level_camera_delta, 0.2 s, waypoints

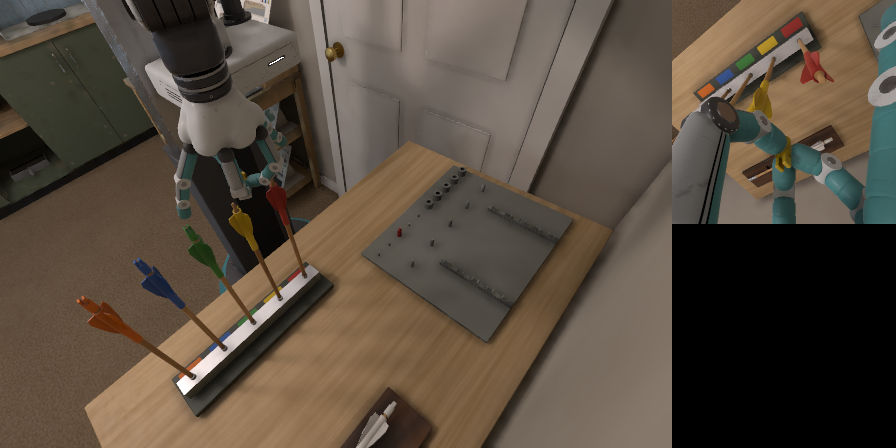R -171 332 370, -2 100 0, 74 2 -67, 8, tips 0 -11 132, 99 -32 140, 7 10 132, -7 10 132, -89 -29 145. Base. Camera 718, -9 76 64, 99 11 0

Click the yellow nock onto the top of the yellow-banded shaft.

R472505491500504499492t500505496i501500500m496497497r504496497l500500500 B500500500
